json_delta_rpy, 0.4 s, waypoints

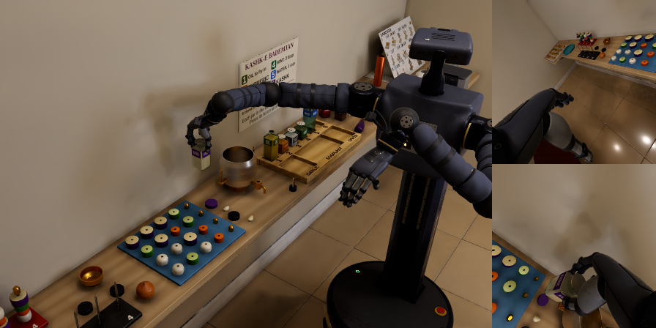R 522 -586 280, -9 0 -100, -2 -100 0, 44, tips 15 17 124, 23 76 125, 6 76 125, -10 43 56, -22 41 51. L 546 15 367, 0 0 -100, -93 37 0, 96, tips 15 12 123, 21 -106 124, 4 -106 125, -13 -107 122, -28 -104 102. Base. Camera 1671 474 1192, -68 -51 -53, -61 79 1

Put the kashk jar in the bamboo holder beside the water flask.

{"right": {"position": {"x": -0.7, "y": 0.4, "z": 1.5}, "grip": 0.30, "thumb": {"thumb_x": 2.6, "thumb_y": 31.4, "thumb_z": -8.3}, "index": {"index_x": -1.7, "index_y": -16.2, "index_z": -3.2}, "middle": {"middle_x": -0.9, "middle_y": -16.2, "middle_z": -4.5}, "ring": {"ring_x": -0.1, "ring_y": 0.3, "ring_z": -0.3}, "little": {"little_x": 0.4, "little_y": 0.0, "little_z": 0.0}}, "left": {"position": {"x": -0.7, "y": 0.5, "z": 0.4}, "rotation": {"roll": 0.0, "pitch": -0.1, "yaw": 0.1}}, "base": {"forward": -125.3, "left": 0.2, "turn_left": -0.1}}
